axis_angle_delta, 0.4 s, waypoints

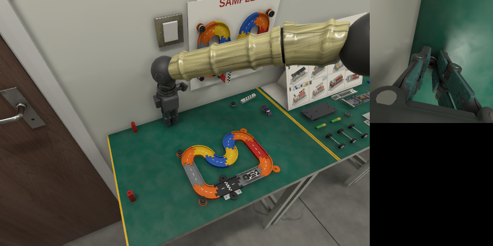R 828 112 27, 11 2 -99, -97 -21 -11, 15. Base. Camera 260 127 583, 69 -9 -72, -18 -98 -5

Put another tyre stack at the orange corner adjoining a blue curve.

position: -0.4 -1.0 2.8; rotation: -0.08 0.14 -0.99 4.5; gripper: 1.2
base: 0.0 0.0 0.0
